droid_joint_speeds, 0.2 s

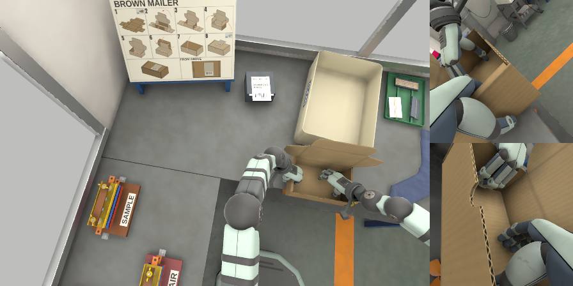R joints 93 36 67 95 33 11 -75, 548 -90 835, 1 0 -100, 76 65 1, 61, tips 13 2 105, 18 76 105, 3 76 105, -10 77 102. L joints 105 8 20 67 -22 -44 -75, 539 58 837, -11 0 -99, 0 100 0, 6, tips 12 -31 103, 17 -49 104, 3 -50 104, -11 -50 102. Torso joints 710. Base. Camera 304 302 1827, 32 6 -94, 17 -98 0

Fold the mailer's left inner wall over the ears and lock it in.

[0.00, 0.00, 0.00, -0.01, 0.00, 0.00, 0.00, 0.43, 0.000, 0.000, 0.000, 0.000, 0.000, 0.000, 0.000, 0.000, 0.000, 0.000, 0.000, 0.000, -0.07, -0.01, 0.00, -0.06, -0.01, 0.01, -0.02, 1.00, 0.000, 0.000, 0.000, 0.001, -0.007, 0.003, 0.000, 0.000, 0.000, 0.000, 0.000, 0.000, 0.000, 0.000, 0.000, 0.00]
